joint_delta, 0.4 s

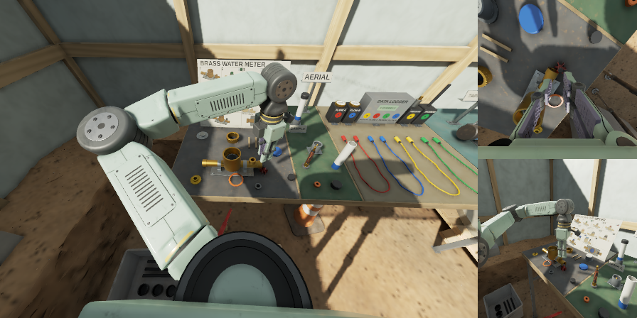R joints -53 103 74 121 71 97 -11, 614 -68 108, 0 1 -100, -87 -50 -1, 21. Torso joints 618. Camera 233 3 521, 65 3 -76, 4 -100 0

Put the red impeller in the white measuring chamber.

R522462506510532510646500 T501
